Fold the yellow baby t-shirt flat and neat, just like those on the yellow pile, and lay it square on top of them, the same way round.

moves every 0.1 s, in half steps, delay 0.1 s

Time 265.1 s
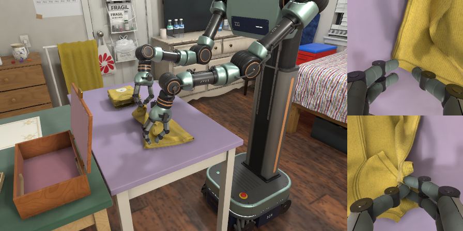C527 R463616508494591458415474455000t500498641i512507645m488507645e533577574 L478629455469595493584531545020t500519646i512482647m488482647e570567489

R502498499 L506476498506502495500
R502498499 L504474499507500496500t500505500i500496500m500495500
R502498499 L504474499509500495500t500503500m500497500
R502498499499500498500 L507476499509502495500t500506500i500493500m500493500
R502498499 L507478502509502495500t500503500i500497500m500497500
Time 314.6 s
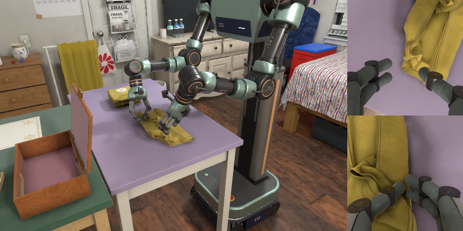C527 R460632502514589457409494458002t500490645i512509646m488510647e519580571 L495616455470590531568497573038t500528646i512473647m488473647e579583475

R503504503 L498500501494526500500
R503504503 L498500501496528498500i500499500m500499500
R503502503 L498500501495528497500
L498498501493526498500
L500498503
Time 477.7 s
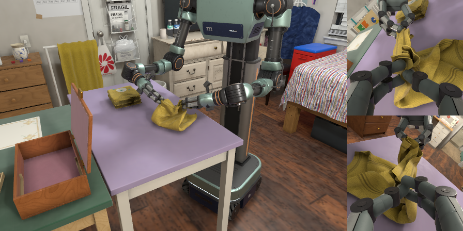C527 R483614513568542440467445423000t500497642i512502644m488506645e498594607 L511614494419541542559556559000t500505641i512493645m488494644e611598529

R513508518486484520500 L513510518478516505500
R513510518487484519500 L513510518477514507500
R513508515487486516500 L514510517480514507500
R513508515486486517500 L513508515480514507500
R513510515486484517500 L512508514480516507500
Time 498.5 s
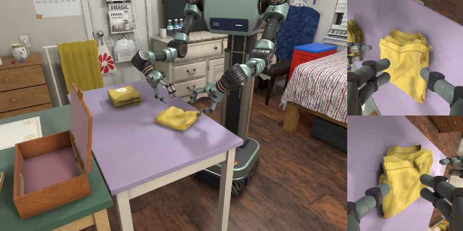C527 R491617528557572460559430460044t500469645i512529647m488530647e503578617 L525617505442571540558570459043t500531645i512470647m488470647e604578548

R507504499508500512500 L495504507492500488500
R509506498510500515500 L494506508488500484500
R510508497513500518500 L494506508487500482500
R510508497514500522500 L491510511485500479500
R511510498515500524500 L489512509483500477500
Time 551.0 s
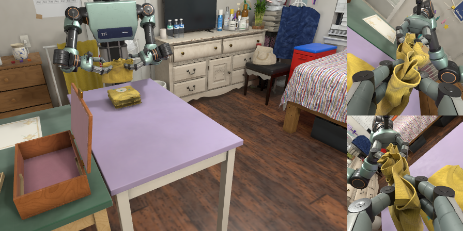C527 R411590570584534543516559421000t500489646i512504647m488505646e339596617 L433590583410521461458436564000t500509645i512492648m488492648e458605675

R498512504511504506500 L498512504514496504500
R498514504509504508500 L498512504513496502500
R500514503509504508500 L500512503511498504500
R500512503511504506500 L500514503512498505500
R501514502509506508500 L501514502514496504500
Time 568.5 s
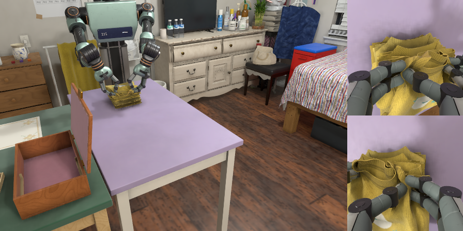C527 R419618553536592514420539454000t500495642i512508644m488509645e367587615 L443619562451587488424451457000t500505640i512493643m488492644e455579647

L500500503
Ri500484492 Lt500484492m500515493
Rt500519489 Li500513494
Li500514494
Lt500484491m500516493
Rm500482491 Li500515493
R503498503 L500496503t500483490m500517492
R503496503 L500492503i500515493
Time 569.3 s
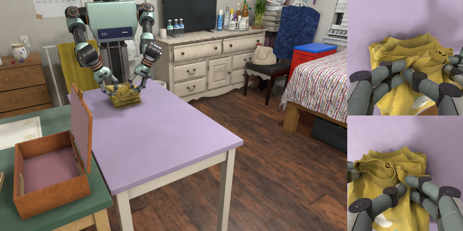C527 R419618553537591515420540455000t500495642i512508645m488509645e367587615 L443619562450586488425450457000t500505641i512494644m488493645e455580647

R501492502 L500490503
R500488503 L501488502
R500486503 L503488503
R500488503500500497500 L502488506
R498490501503500492500 L504490505498500504500
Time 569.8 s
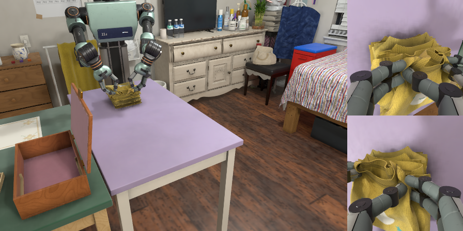C527 R419616553538591515420541455000t500495642i512508645m488509645e367587614 L443616562450586487425450457000t500505641i512494644m488493645e455579647

R497492500507500486500 L504492505497500508500
R499494498510500484500 L507494505495500510500
R499494498510500484500 L508496506494500511500
R499496498508500485500 L508496506495500510500
R500496500507500486500 L507496505495500507500
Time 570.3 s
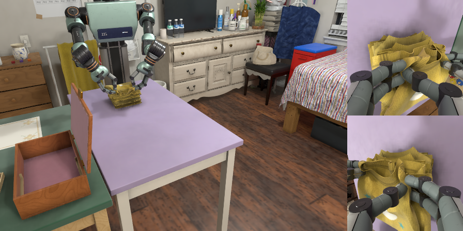C527 R419615553550584522427555459000t500495642i512508645m488509645e362586612 L445615563443581484429442460000t500505641i512494644m488493645e458582649

R498498501505500488500 L507496505495500507500
R498498501505500490500 L507498505497500505500
R498498501505500493500
hold
hold
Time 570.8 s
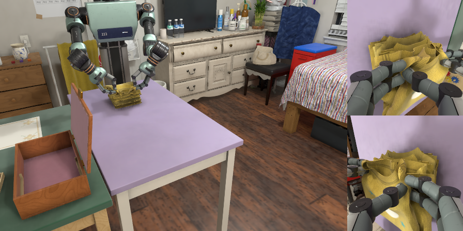C527 R419615552556578526431562462000t500495642i512507645m488509645e359586611 L446615563440578482431439461000t500505641i512494644m488493645e460583650

R500498503
hold
hold
hold
R501498504
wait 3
R498498501498500501500
Rt500517490i500486493m500484492 L503498503t500485492i500513494m500515493
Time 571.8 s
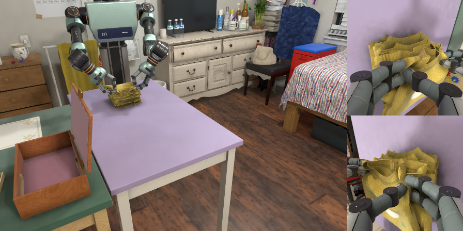C527 R419615553556579526431562462000t500495642i512507645m488509645e359586611 L446615563440578482431439461000t500505641i512494644m488493645e460583650

R496496501498500501500t500512494i500489496m500488495 L504496505t500488495i500510496m500512495
R496496501t500510495i500491496m500489495 L504496505502500499500t500490495i500509496m500510495
R496496501498500501500t500506497i500494497m500492497 L504496505t500494497i500506497m500507497
R494496500t500498501i500501500m500499500 L504496505t500503501i500499500m500500499
R494496500500500503500t500492503i500505501m500503501 L505496506499500498500t500508503i500495501m500496501
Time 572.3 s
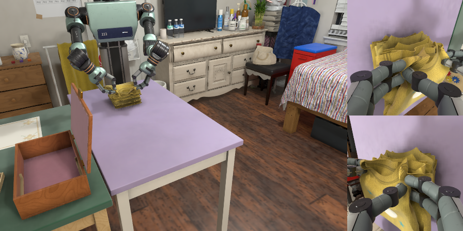C527 R418614552555580525430560461000t500495643i512508645m488509646e359586611 L447614564441579483431439461000t500505642i512493645m488492645e460582650

R494494500t500489503i500508502m500506501 L505496506t500511504i500491502m500492502
R494494500500500500500t500489503m500507501 L507496505t500511503m500492502
R494494500t500494501i500505501 L507496505t500507501i500494501m500494501
R493494498500500497500t500496500i500504500m500504500 L505494506498500501500t500504500i500496500m500496500
R493492498t500497500i500504500m500503500 L507492508t500503500i500497500m500497500
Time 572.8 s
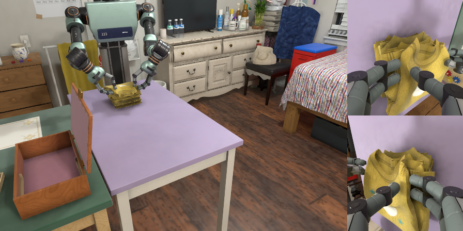C527 R416614551555580525430560461016t500483646i512515647m488516647e358585610 L448614564441579482431440461016t500517646i512485647m488484647e461583650

R493492498500500497500t500496500i500504500m500504500 L507492508500500503500t500503500i500496500m500496500
R493492498503500497500i500504500 L505492506498500504500t500503500i500496500m500496500
R492492499t500496500i500504500m500504500 L507490505t500504500i500496500m500496500
R492490499500500497500 L508490506
R493488501500500497500 L507488508498500501500t500502500
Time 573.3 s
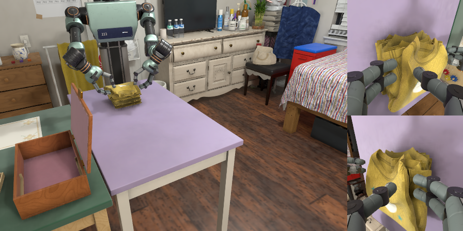C527 R414612550556578526431562462026t500478646i512521647m488521647e356584609 L450612566439577482432438462025t500522646i512479647m488479647e463584651

R493486501500500497500 L505486509498500504500
R494482502500500497500 L505484509
R494480502 L503482510500500503500i500499500
R493478504503500497500 L503480510497500503500
R491478505 L502478511
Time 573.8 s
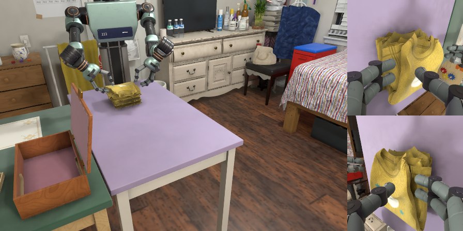C527 R413608550558577526433564462028t500477646i512522647m488522647e354584608 L452608567438576481434436462028t500523646i512478647m488478647e464585652

R491476505500500497500 L502476511500502503500
R491474505502500496500 L502474511500502503500
R491474508 L502472511497500503500
R492474507 L500474513
R494482505500500497500 L502484509500500503500
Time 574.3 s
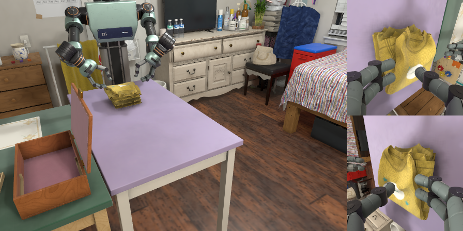C527 R410602551560575528435566464028t500477646i512522647m488522647e352583607 L452602570436574479435433464028t500523646i512478647m488478647e465586653

hold
L498498501
hold
hold
hold
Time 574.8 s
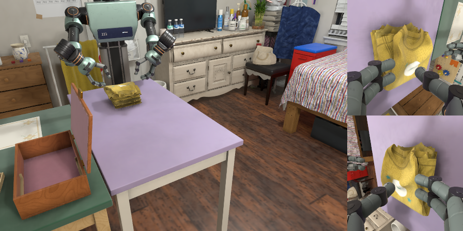C527 R410600551561574528435567464028t500477646i512522647m488522647e352583607 L452601570435573480435433464028t500523646i512478647m488478647e466585653

R500498506492490497500t500498500i500502500m500502500 L497498508489508496500t500502500i500498500m500498500
R499498508484480490500t500497500i500504500m500504500 L494498511478516493500t500504500i500497500m500496500
R499498511480476489500 L489498512474520491500i500497500
R496498511480478489500t500497500i500503500m500503500 L489498512475520492500t500503500i500497500m500497500
R498500510480478489500i500502500m500502500 L491500511474520494500t500502500m500497500
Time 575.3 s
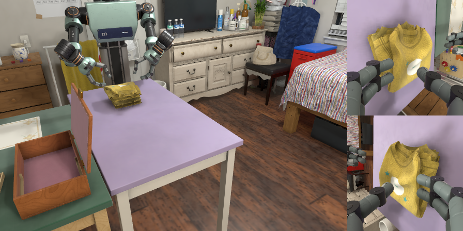C527 R410600553562573528448565445035t500474646i512526647m488525647e351585608 L450600572436573475428432485035t500527646i512475647m488475647e463589656

R499500511481476487500t500497500i500503500m500503500 L491500511472520492500t500503500i500497500m500497500
R501500510481476487500 L491500511474520491500
R499500508480478489500t500497500i500503500m500503500 L491500508475520492500t500503500i500497500m500497500
R499500508480478489500t500497500i500503500m500503500 L491500508475520492500i500497500
R501500510481478487500t500497500i500503500m500503500 L489500509475520492500t500503500i500497500m500497500
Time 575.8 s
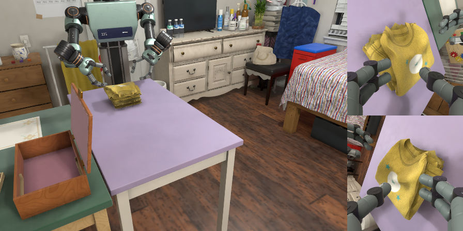C527 R410601555564571528470557424042t500470646i512529647m488529647e349587610 L448601574437571469423438516042t500530646i512471647m488471647e460593660

R501500510481478487500t500497500m500503500 L491500508475518492500i500497500
R502500509480476489500t500497500i500503500m500503500 L491502508474520494500t500503500i500497500m500497500
R502500509480476489500 L492502507474520494500t500503500i500497500
R503502510480478489500t500497500i500503500m500503500 L492502507475520492500t500503500i500497500m500497500
R503502510480478489500i500503500 L491502505474520491500t500503500i500497500m500497500
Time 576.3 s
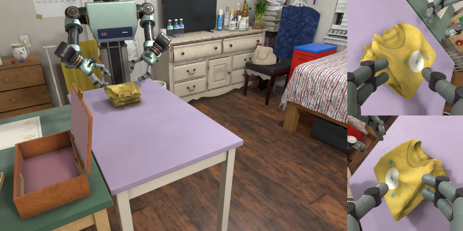C527 R410602557566569529494544410049t500466646i512533647m488533647e348589611 L445602575435567465425451544050t500534646i512467647m488468647e458597663

R502502509481476487500t500497500i500503500m500503500 L490502506472520492500t500503500i500497500m500496500
R502502509481478487500t500497500i500503500m500503500 L491502505475520492500i500497500
R504502507480478489500t500497500i500503500m500503500 L491502502475520492500t500503500i500497500m500496500
R505502509481478490500t500497500i500503500m500503500 L491504502474520494500i500497500
R505504509481476490500t500497500i500504500m500504500 L491504505474520494500t500504500i500497500m500497500
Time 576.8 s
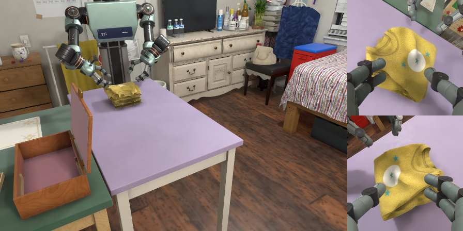C527 R411603558567567531518526405057t500462646i512536647m488536647e348590612 L443603576433563461433470568058t500538646i512463647m488463647e456599666

R505504509481476487500t500497500 L493504504475518492500i500497500
R504502507481478487500t500496500i500504500m500504500 L491504502475518492500t500504500i500496500m500497500
R504504507480478489500 L490504501472520492500i500497500
R507504508480476489500t500497500i500503500m500503500 L492504499472520492500t500503500i500497500m500496500
R507504508481476487500 L493504501475520492500
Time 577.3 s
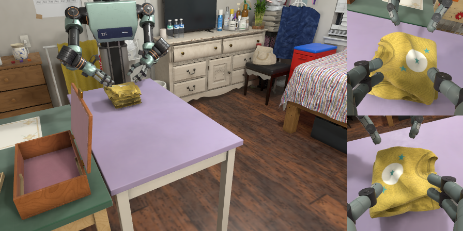C527 R413604560568565534540505409066t500458646i512541647m488541647e349590612 L440604575430558458445494583066t500542646i512459647m488460647e455601669

R507504508481478487500t500497500i500503500m500503500 L494506500475520492500t500503500i500497500m500497500
R507506508484482490500 L494506500479516494500t500502500
R508506506486484493500 L492508499483514496500
R508512506 L490512498490508498500
R509516508 L489516496
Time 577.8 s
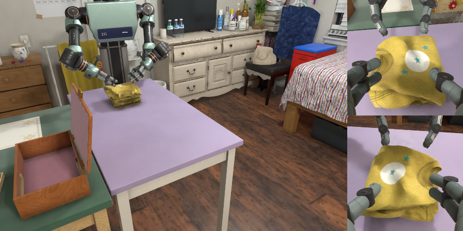C527 R415607561567565536554490417071t500455646i512543647m488543647e351591613 L438607574427554459458512590071t500544646i512457647m488457647e455602669

R511520509 L489520496
R509522508503500500500 L490522498503500500500
R507522505 L496520498
R501520502 L500520500
R500518503 L501518502
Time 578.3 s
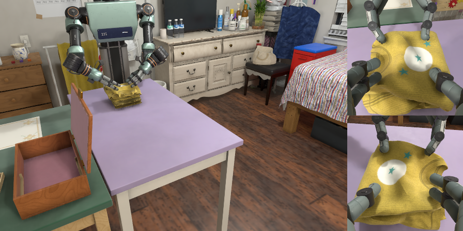C527 R417613562567564537554491417071t500455646i512544647m488543647e352592615 L436613573427555459458510590071t500545646i512457647m488457647e453602670

R500516503 L500518503501500502500
R500516503 L500518503
R498516501 L500516503
hold
R500502503501500502500
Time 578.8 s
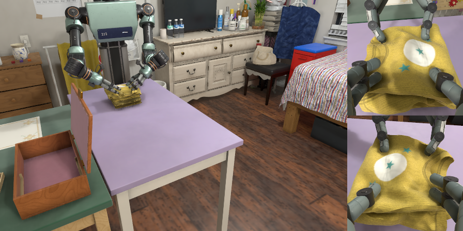C527 R417617562567564537554491416071t500455646i512544647m488543647e352593615 L436617573426554460458509590071t500544646i512457647m488457647e454603671

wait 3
Rt500500499 L498500501m500499500
Lm500499499
hold
R500500500 L501500502t500501499m500499499
Rt500498500i500502500m500502499 L501502502t500503500i500498500m500497500
R500500503 L500502503
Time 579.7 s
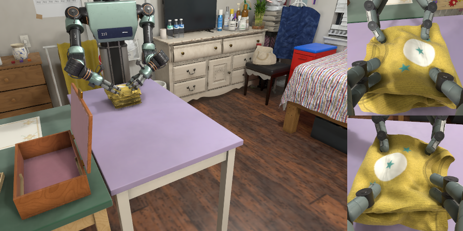C527 R417618562567564537554492416071t500455645i512544647m488544647e352592615 L436618573426554460458509590071t500545645i512456647m488456646e454602671

R498500504t500496501i500503500m500504500 L498502504501500502500t500504500i500497500m500495500
R497500505501500502500t500496501m500504500 L497502505t500504500m500495500
R497498505t500495500i500502500m500504500 Lt500506500i500497500m500494500
R500498506t500495500i500503500m500505500 L497500505502498499500t500506500m500494500
R500500506t500494500i500504500m500506500 L498500507t500507499i500497500m500494500
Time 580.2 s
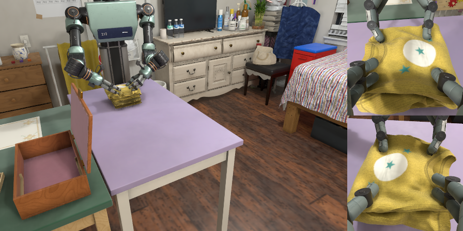C527 R416618563567564538554493416079t500451645i512547647m488548646e352593616 L436618574426554460457509590079t500549646i512453647m488452646e453603671

R497500505500502500500t500494500 L498500507t500507499i500497500m500494500
R497498505t500494500i500503500m500505500 L500500506501500502500t500507499i500497500m500494500
R498498504t500494499m500504500 L498500504t500507500i500497500m500494500
R498498504i500502500 L498500504
L498500504
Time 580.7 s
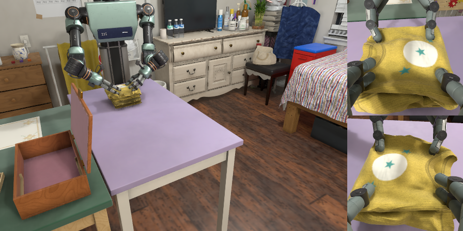C527 R416618564567564537554493416090t500445645i512551647m488554647e351594617 L436618575426554460457508590089t500554645i512449647m488447647e453603672

Rt500498500
Rt500499500 Lt500503500
R500500503m500499500 Lm500498500
Rt500502500m500501500
Rt500507501i500497500m500496501 Lt500502500
R500498503t500512501i500493500m500492501 Lt500496500i500503500m500503500
Rt500515500i500490500m500489500 Lt500491500i500506500m500507500
Rt500511500i500493500 Lt500488500i500509500m500510501
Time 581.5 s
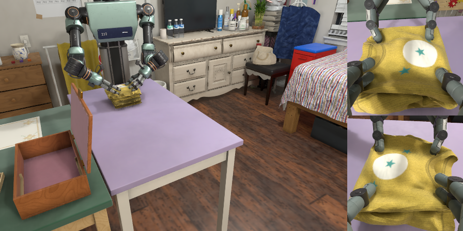C527 R416618564567564537554493416080t500452646i512548647m488550647e351594617 L435618575426554460457508590087t500552646i512450647m488447647e453603672

Rt500505500m500495500 L500500503t500491500i500506500
Lt500496500i500503500m500505500
Rt500499500 Lt500501500
Rt500502500i500497500m500496500
Rt500501500 Lt500499500i500502500m500505500
Lt500499500m500504500
Li500501500
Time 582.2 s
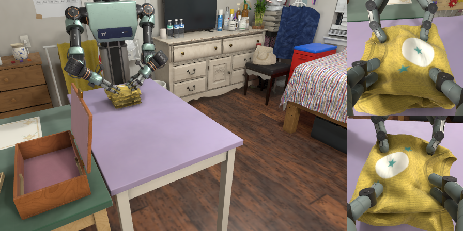C527 R416618564567564537554493416066t500459646i512540647m488543647e351594617 L435618575426554460457508590071t500544646i512458647m488453647e452603672

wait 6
Lt500501500
hold
hold
hold
hold
hold
R500496503 L500498503
R500492503 L500494503
R500488503 L500488503
R501484502 L500484503
R501480502 L500480503
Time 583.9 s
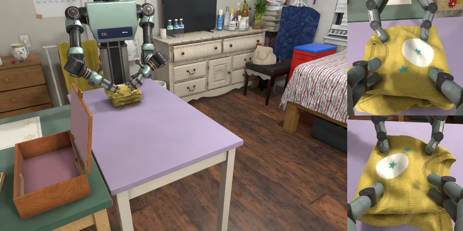C527 R416616564567564537554493416065t500459646i512540647m488542647e351594617 L435616575426554460457507590071t500544646i512458647m488455647e452603672

R500478503 L501478502
R497476500 L503476503
R494476500t500492500i500508500m500506500 L504476505t500508500i500491500m500493500
R493474498t500488500i500512500m500510500 L508476506
R492476497 L509476508t500507500
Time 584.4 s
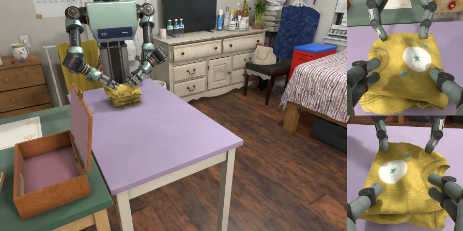C527 R415610564567565537554493416075t500454646i512545647m488546647e351593615 L436610576426554460457508590081t500549646i512452647m488451647e453603671

R490478498 L509478508
R492482499 L508482506
R494490500
hold
L500498503
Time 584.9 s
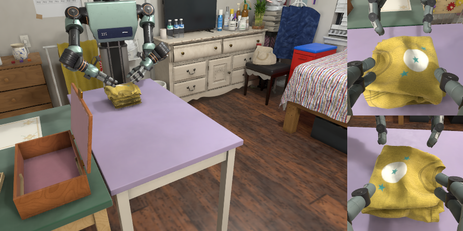C527 R413607563567564537554493416087t500447646i512552647m488551647e350592614 L438607577426554460457508590086t500552646i512449647m488449647e455602670

hold
Rt500503500i500497500m500497500 Lt500497500i500503500m500503500
R497498505t500507500 L500498506499502498500t500493500m500504500
R494498508497498500500t500504500i500498500m500498500 L499500508496504498500t500495500m500503500
R492500509496496501500t500503500i500496500m500496500 L498500510496506498500i500504500m500505500
R494500511496496501500i500496500m500496500 L498500513496506498500t500499500i500504500m500505500
R494500511496496501500i500496500m500496500 L499500511495506497500i500504500m500505500
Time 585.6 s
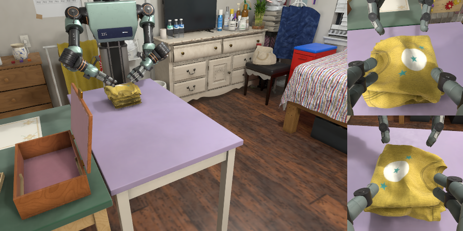C527 R412607564566565537555491417079t500452646i512548647m488548647e349593615 L438607578426554461460510591077t500547646i512453647m488453647e455603671

R492500509496496501500t500506500i500496500m500496500 L499500511496506495500t500494500i500505500m500505500
R492500509496496501500t500503500i500496500m500496500 L498498510497508497500t500491500i500505500m500505500
R492500509496496501500t500506500i500495500m500495500 L498500510496508498500t500490500i500508500m500505500
R492500509494498500500t500507500i500495500m500495500 L499500511496506498500t500496500i500505500m500505500
R492500509494498500500t500507500i500495500m500495500 L499500511496506498500t500495500i500508500m500509500
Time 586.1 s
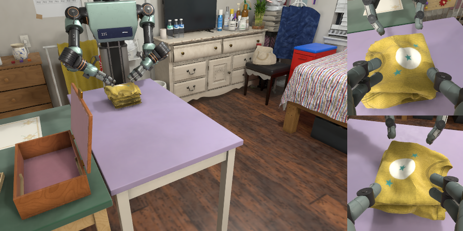C527 R410607566564567536558488419068t500457646i512542647m488542647e347594616 L437608581425555464466515593061t500538646i512460647m488460647e455603672

R494500511496496501500i500495500m500495500 L498500510495506497500t500495500i500505500m500505500
R495500510496496501500t500505500i500495500m500495500 L498500510496506495500t500491500i500509500m500508500
R494500508496496501500t500505500i500495500m500495500 L499500511497506497500t500495500i500505500
R492500509t500505500i500495500m500495500 L499500511496506498500t500494500i500506500m500505500
R495506507497498500500i500495500m500495500 L498504507i500505500m500505500
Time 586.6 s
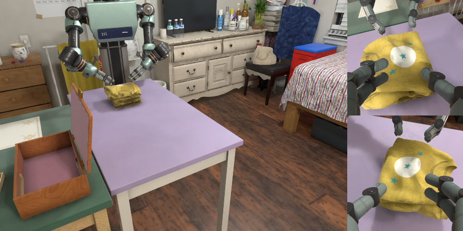C527 R408608568563569535561485422052t500466646i512535647m488535647e346596618 L437608583424556466472519594044t500531646i512469647m488469647e455604673

R498512504t500506499i500496499m500496499 L498510504t500492498i500506499m500505499
R500516503t500512497i500491498m500491498 L500518503499500498500t500499500i500503500m500503500
R500520503499500498500t500500499i500498500m500499500 L501522502
R500524503 L500524503497500500500
R500526503497500500500t500494501 L500526503497500500500t500501500
